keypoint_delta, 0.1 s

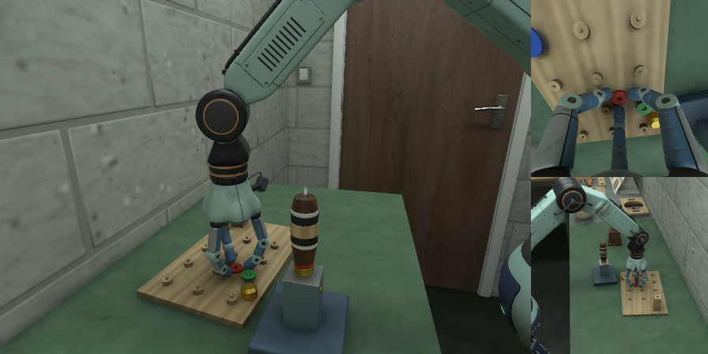R -59 303 475, 1 100 0, 45 0 -89, 27, tips 0 -21 147, 18 11 146, -19 10 147. Base. Camera 1190, -1 30 95, 100 2 0

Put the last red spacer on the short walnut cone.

R500500500504500491495500509t500506500i497497500m505498500 B500500500
